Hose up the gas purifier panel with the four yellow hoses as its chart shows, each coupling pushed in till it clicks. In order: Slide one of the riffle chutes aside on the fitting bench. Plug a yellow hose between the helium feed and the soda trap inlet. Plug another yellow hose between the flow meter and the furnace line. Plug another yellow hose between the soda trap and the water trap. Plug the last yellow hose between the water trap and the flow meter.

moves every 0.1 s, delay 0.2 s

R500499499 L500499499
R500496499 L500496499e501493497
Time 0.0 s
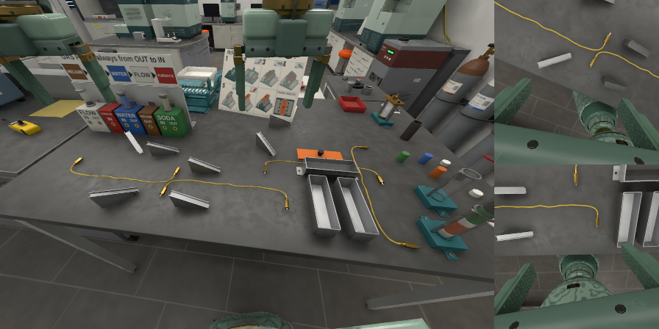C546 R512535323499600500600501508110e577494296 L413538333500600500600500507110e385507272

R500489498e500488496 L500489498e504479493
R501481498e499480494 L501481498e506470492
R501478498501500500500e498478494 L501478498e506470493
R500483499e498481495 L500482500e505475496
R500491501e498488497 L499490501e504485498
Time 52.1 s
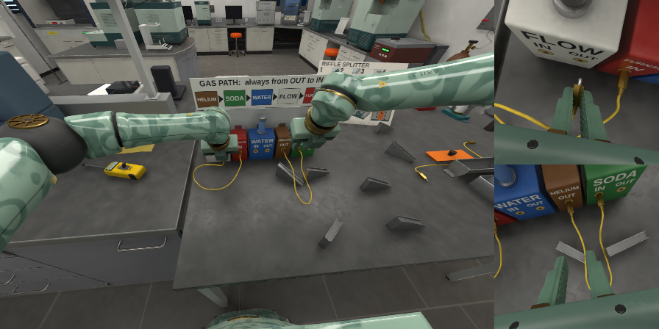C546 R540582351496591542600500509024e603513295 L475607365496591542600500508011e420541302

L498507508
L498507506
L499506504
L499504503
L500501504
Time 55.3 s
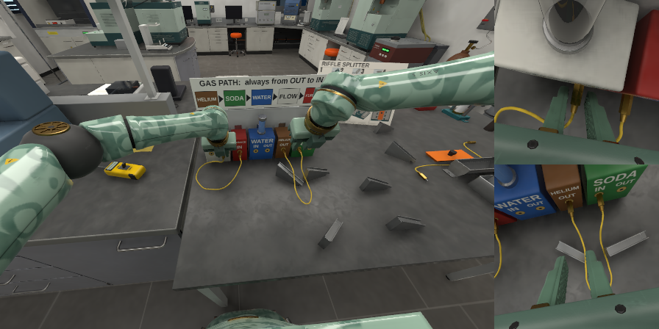C546 R539582351496591542600500509024e603513295 L474610373497591541600500507022e424544303

R477499479500511500500 L484479483500510500500
R467500471499515500500 L476484481500514500500
R461499466498517500500 L471487480500517500500
R459500463498518500500 L469488479500518500500
R459500462499518501500 L469489478500519500500
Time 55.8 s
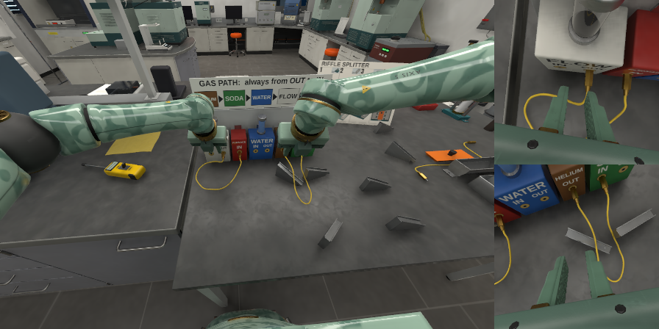C546 R530582343502591542600501493024e594510299 L467599366503591541600500493022e410538299

R459500462499519501500 L470489478500519500500
R459500462498519501500 L470489478500519500500
R458500463498519501500 L469489478500519500500
R458500462499519501500e447506503 L469489478500518500500
R459500462499518501500 L469489478500518500500
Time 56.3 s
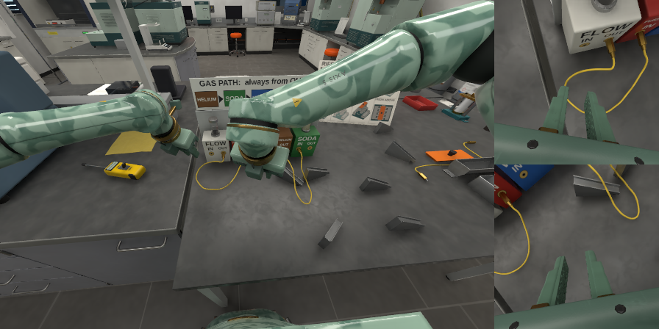C546 R507582322516592535591500459024e566507307 L451592354517591538591500459022e388538286

R459500462499518502500 L469489477500519500500
R459501462499518502500 L469490477500519500500
R460500464499518502500 L471490479500518500500
R463500467499516502500 L473490480500516500500
R473501475499512501500 L480493485500512500500
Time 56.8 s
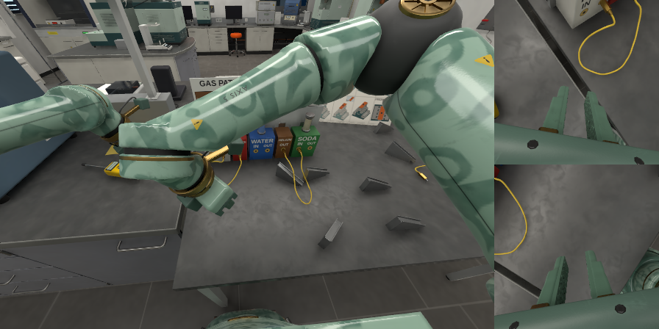C546 R484583301526593526571500429024e537510305 L434586342530590530571500430022e373538269

R483500483499508501500 L488495490500508500500
R493500492 L495498495e497496494
L499499499
hold
hold
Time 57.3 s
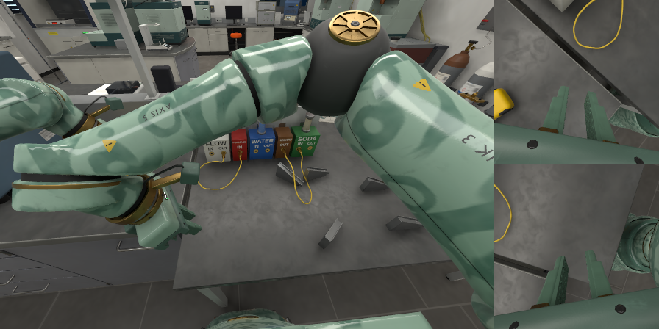C546 R471583290529594519555500416024e522514300 L425583334536590524556500417022e368538260

hold
B500496499
R500499500 B501489497
B501481495
B501473494
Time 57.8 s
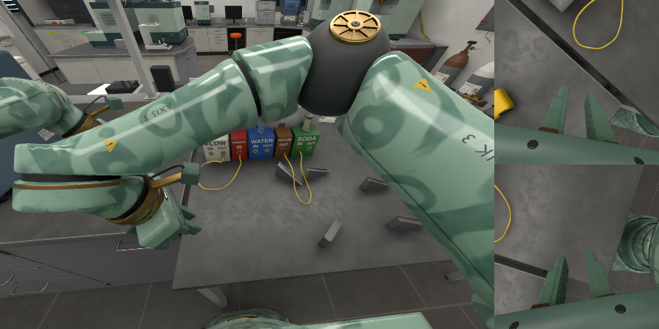C546 R472583290529594519555500416024e523514300 L425583335536590524556500417022e368537260

B501465492
B502459490
B502453489
B502447487
B502442486
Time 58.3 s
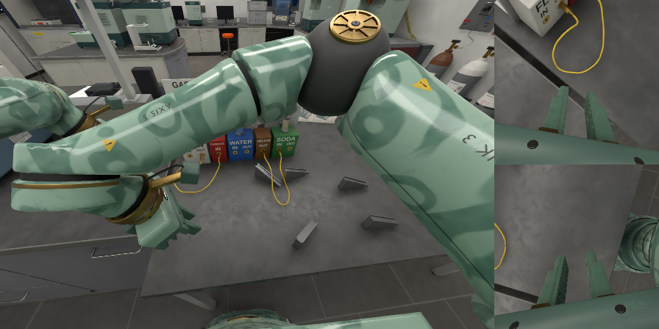C546 R471583290529594519555500416024e520514300 L425583335536590524556500417022e366537259

B503438485
B503435485
B503433484
B502432483
B502431483
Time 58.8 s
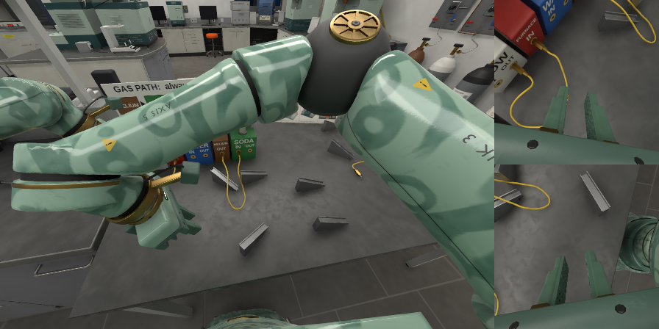C546 R471583290529594519555500416024e518514299 L425583334535590524556500417022e364537259

B502431483
B503432484
B503434485
B503438485
B502442486
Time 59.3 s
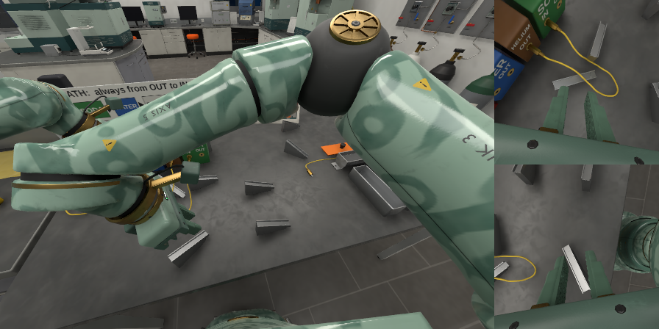C546 R471583290528594519555500417024e518514300 L424583335535590524556500417022e364537259

B502446487
B502452488
B502458490
B501465492
B501472493
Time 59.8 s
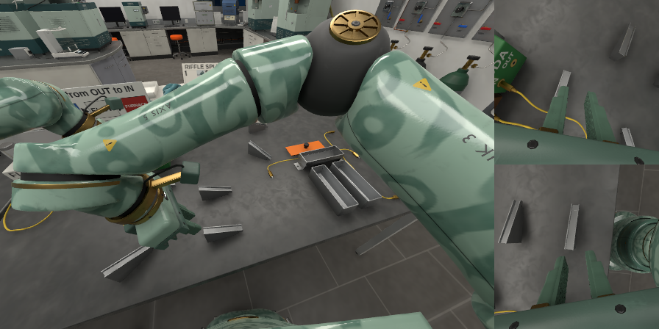C546 R471583290528594519555500417024e519514300 L424583334535590524556500417022e365537259

B501479495
B501487497
hold
B502495498
B505489495
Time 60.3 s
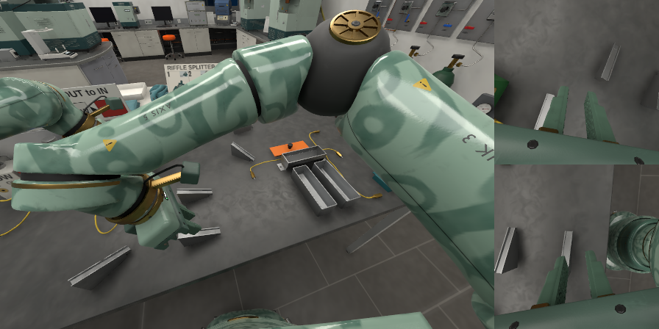C546 R471583290528594519555500417024e522514300 L424583334535590524556500417022e367537260

B508480490
B511472486
B514465483
B517458481
B519452478
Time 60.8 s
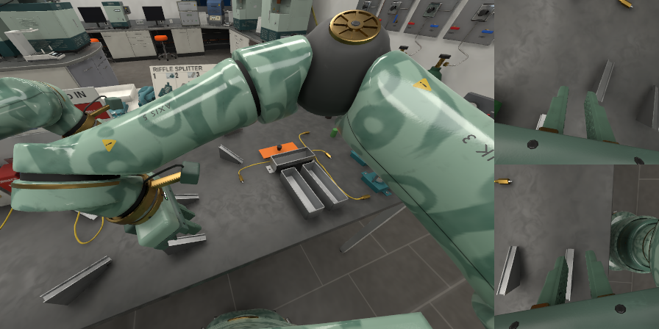C546 R471583290529594519555500416024e520514299 L425583335536590524556500417022e366537258

B521447475
B523443473
B524439472
B524437470
B524436470
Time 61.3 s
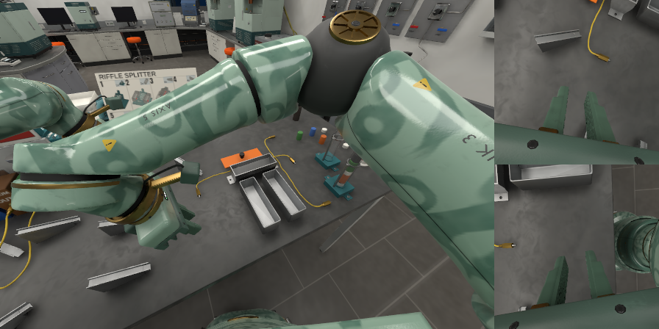C546 R471583290529594519555500416024e518514298 L425583335535590524556500417022e365537257

B525437470
B524438471
B523440472
B522444473
B521448475
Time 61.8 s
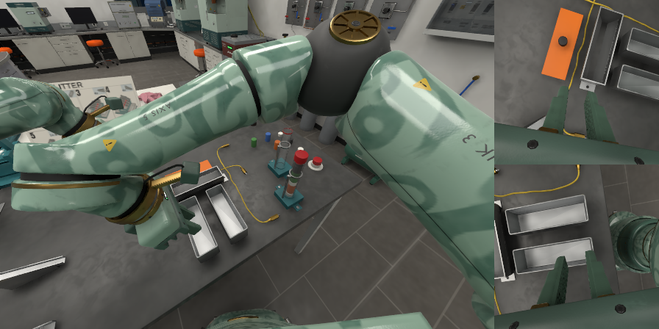C546 R471583290528594519555500417024e518514298 L425583334535590524556500417022e365537257

B519453478
R499500499 B516460481
B513467484
B511474488
B508482492
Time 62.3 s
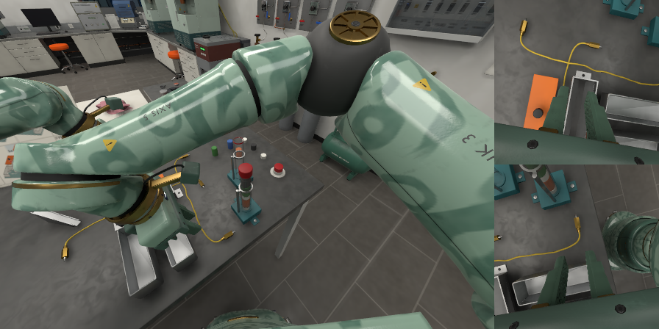C546 R471583290528594519555500417024e520514299 L424583334535591524556500417022e366537258

B504490495
hold
hold
hold
hold
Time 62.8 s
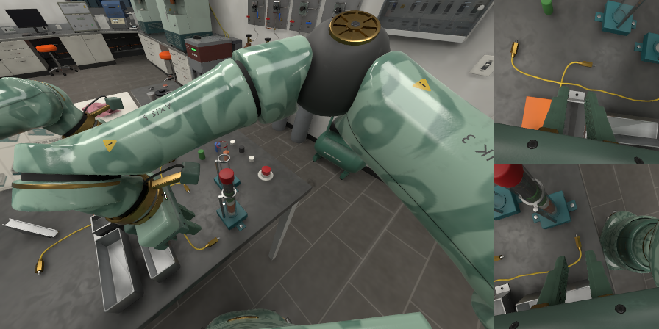C546 R471583290528594519555500417024e522514300 L424583335535590524556500417022e368537260

hold
hold
hold
R500503500 L499503505
R501507501 L498507513
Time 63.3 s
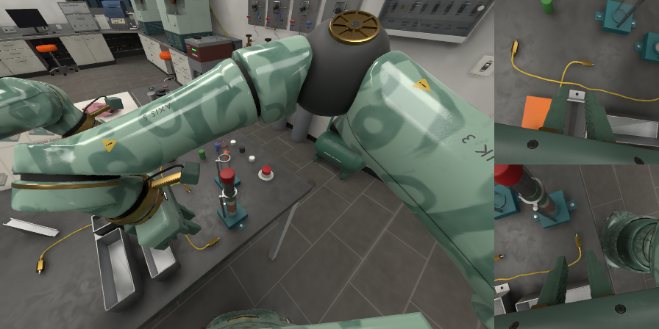C546 R471583290528594519555500417024e522514300 L425583335535590524556500417022e368537260

R502514502 L495513524
R502519502500499500500 L493519533
R502521503 L492522538
R502523503500499500500 L492523540
R503523502 L492523540
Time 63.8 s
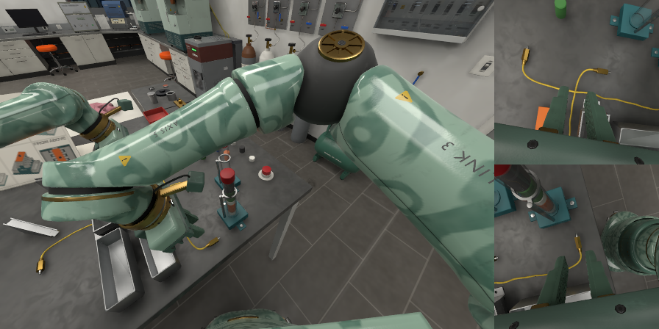C546 R472590291528594519556500417024e522517301 L422590347536590523556499417022e372540267

R503523503500499500500 L492523540
R502522503 L492522539
R502520502 L492521536
R501515501 L494516527
R501509501 L497509517
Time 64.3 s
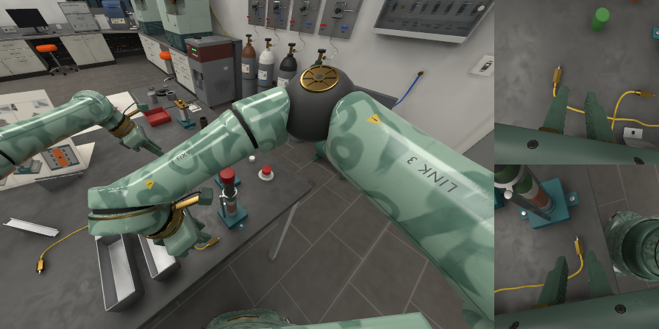C546 R473603292529594519557500418024e521525303 L417602368536591523556499417022e386547283

L498504508
R500500499
R500500499500499500500
hold
hold
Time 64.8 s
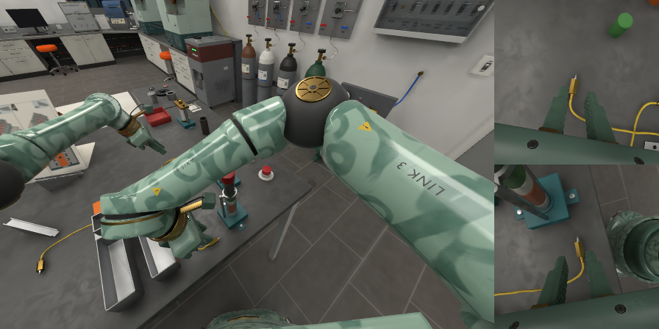C546 R473606293528594520557500418024e521528303 L416606375535590524556500417022e395550290

R502503500500501501500 L502504501
R503508500 L503510502499499500500
R504515500500501500500 L504516503
R504519500500501500500 L503520503
R502521500 L503522502
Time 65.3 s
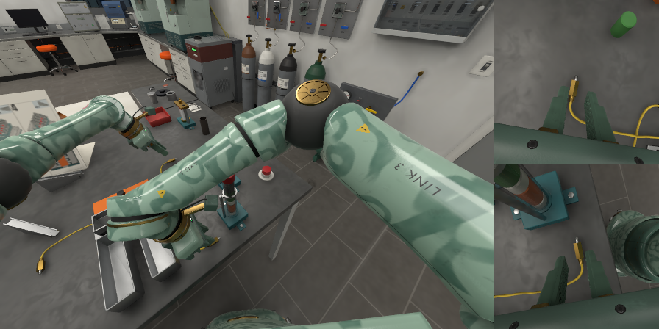C546 R474609293528594519557500418024e522529304 L416609376535591524557500418022e396551291

R502522500e499519501 L502521501
R502518500 L502518500
R502512501 L501512500
R500506500 L501506500
R500501499
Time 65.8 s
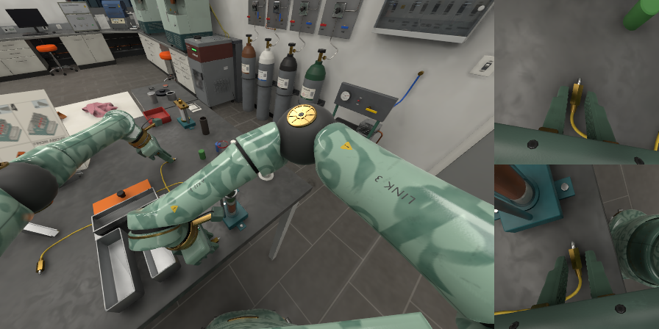C546 R475620293528594519556500417024e521537304 L418621377535591523557499418022e402557293

hold
hold
R500500500500500500476 L500499500500500500478
hold
hold
hold
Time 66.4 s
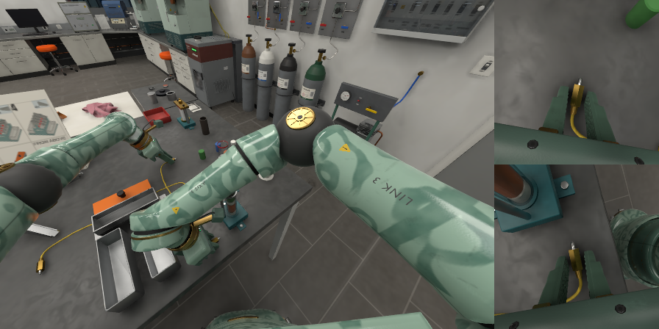C546 R475621294528594519556500417011e521538304 L418622377535591524557500418020e403558293

R500499499 L500498499
R500493499 L501493499
R501485500 L501485498e490489497
R501473500 L502473497
R500463500 L503462496500500500500
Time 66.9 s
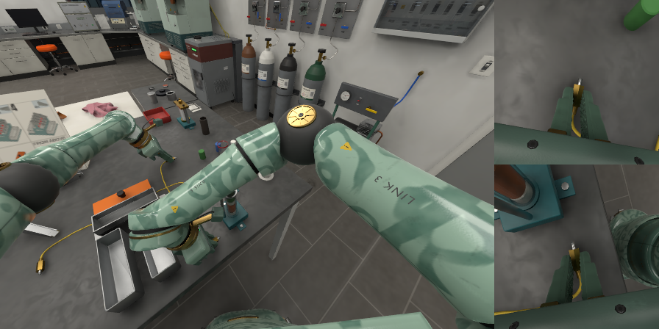C546 R475619293528594519556500417011e522537304 L418620377535591524557500418011e402557293

R500457499 L503456495
R500455499 L503454494
R501455501500499500500 L502454493500498500500
R502457502500496499500 L501457490500495500500
R503464503500487499500 L498463481500488500500e475477481
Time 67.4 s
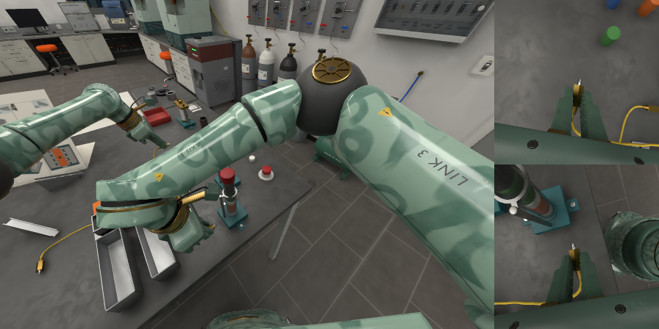C546 R475597294527594519556501417011e525523304 L419598374534591524558500418011e394546290

R504470505500479500500e514477498 L493469471500480500500
R505476507500473500500e518481500 L489475461499473500500
R506480509500468500500e522483501 L488479455499469500500
R506481509500466500500e524484501 L487481454499467499500
R506482508501466499500e526485501 L486481454499467499500
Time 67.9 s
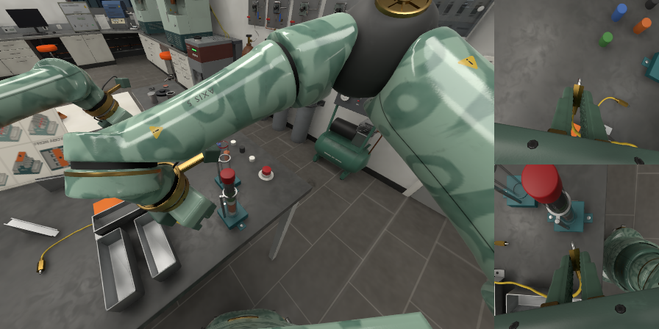C546 R477580297519594528582500443011e532509303 L416580360523591535583501444011e379535276

R506483507501468499500 L487481455499468500500
R505484506500471500500 L488483459499470501500
R504488505499479500500 L490488470499478500500
R503492503500487500500 L494493481499486500500
R501496502500493500500 L496497491499493500500
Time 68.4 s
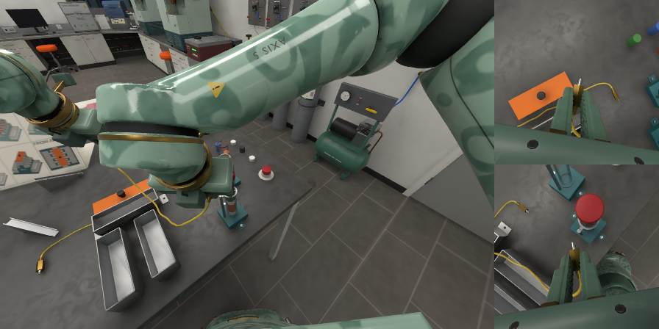C546 R480571301499594534600501500011e546502303 L409570336500590543600500499011e367528256

hold
hold
L501499500
hold
B499502501
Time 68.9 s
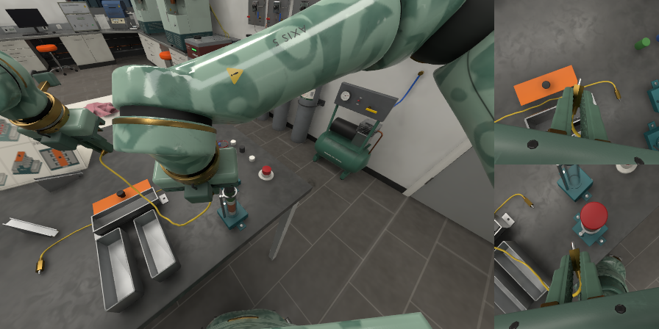C546 R481569301496594534600501509011e550501303 L408569333497591542600500508011e366527253

B497506504
B495511507
B493516509
B491520511
B490524514
B488528516
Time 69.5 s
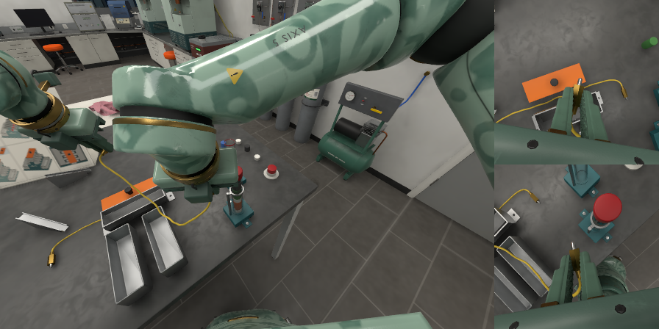C546 R481569301496594534600501509011e550501303 L408569333497591542600500508011e366527253

B486531518
B485533520
R500499498 B484536522
B483538523
B482540523
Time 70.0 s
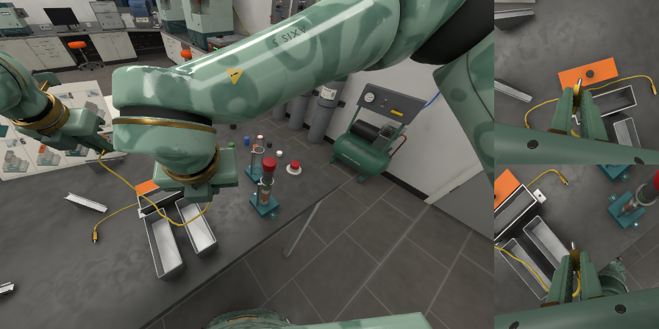C546 R481569301496594534600501509011e550501303 L408569333497591542600500508011e367527253

B481541524
B481541524
B481541524
B482541524
B482540524
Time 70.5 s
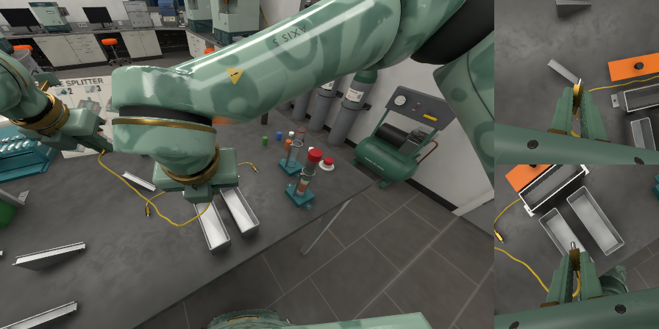C546 R481569301497594534600501509011e550501303 L408569333497591542600500508011e367527253

B483539523
B484537522
B485534520
B486531518
B487528516
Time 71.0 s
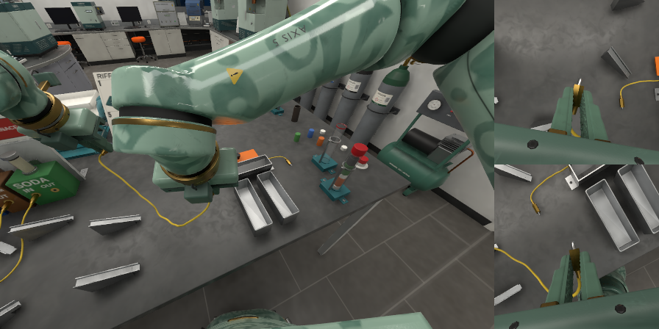C546 R481569301497594534600500509011e550501303 L408569333497591542600500508011e367527254

B489524514
B491520512
B493516510
B495512507
B497508504
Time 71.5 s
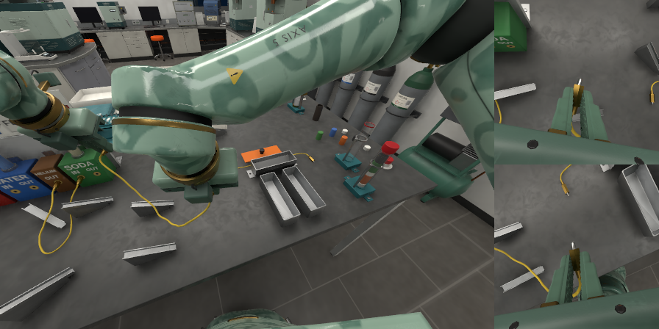C546 R481569301497594534600500509011e550501304 L408569333497591542600500508011e367527254

hold
B499503502
B499507503
B500513504
B500519506
